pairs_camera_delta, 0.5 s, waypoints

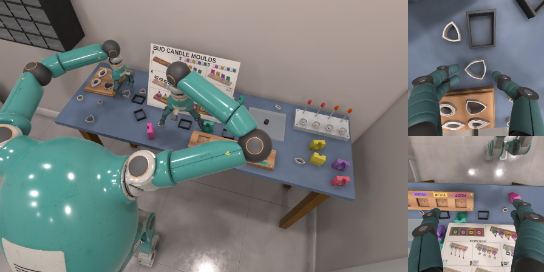R -80 -51 895, -3 55 83, -98 -17 8, 126, tips 0 -75 146, 12 74 147, -12 74 147. L -397 -239 1211, -3 55 83, -41 75 -51, 58, tips 0 38 146, 12 -37 147, -12 -37 146. Base. Camera 929, 3 -56 -83

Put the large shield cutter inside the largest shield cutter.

R: position x=+0 y=+0 z=+0 | L: position x=-2 y=+14 z=+17 rotation rx=+0.0 ry=-0.3 rz=-0.4 grip=-17 thumb thumb_x=+0 thumb_y=-10 thumb_z=+0 index index_x=+0 index_y=+9 index_z=+0 middle middle_x=+0 middle_y=+9 middle_z=+0 | base forward=+0 left=+0 turn_left=+0.0
